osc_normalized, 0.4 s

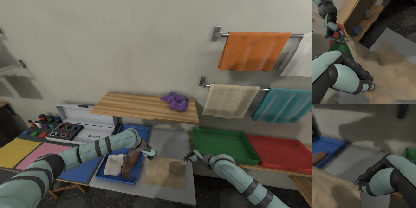R 418 -98 165, -12 66 -74, 99 6 -10, 0, tips 11 39 103, 19 41 105, 3 42 107. L 403 90 160, 11 1 -99, -5 100 1, 0, tips 12 -31 105, 18 -43 106, 3 -42 106. Base. Head 9 36. Camera 85 13 770, 80 12 -59, 15 -99 0

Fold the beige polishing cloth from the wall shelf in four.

[0.225, 0.013, -0.141, 0.000, 0.000, 0.000, 1.00, 0.000, 0.000, 0.000, 0.000, 0.000, 0.000, 0.000, 0.000, 0.000, 0.223, 0.013, -0.140, 0.008, -0.177, 0.009, 1.00, 0.000, 0.000, 0.000, 0.000, 0.000, 0.000, 0.000, 0.000, 0.000, 0.000, 0.000, 0.000, 0.000, 0.000]
